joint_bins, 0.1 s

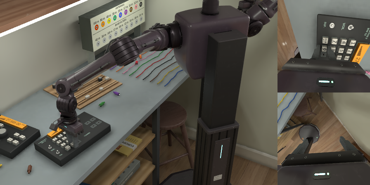R joints 16 136 -6 125 -72 43 123, 325 -394 330, 0 0 -100, 0 -100 0, 110. L joints 71 137 -115 86 -53 16 -16, -45 671 54, -1 0 -100, 84 54 0, 24. Torso joints 804. Base. Camera -1244 736 1038, 81 -25 -53, -31 -95 -3

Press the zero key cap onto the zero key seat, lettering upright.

128 128 128 128 128 128 128 255 128 128 128 128 128 128 128 69 128 128 128 128
